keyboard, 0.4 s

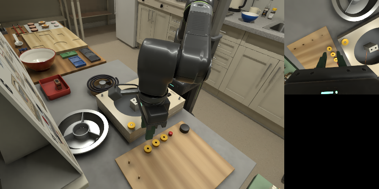R 43 383 297, 0 100 0, -27 0 96, 32. Base. Camera 1345, 5 65 76, 100 -8 0

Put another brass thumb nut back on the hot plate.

> d9 f51 s8 q21
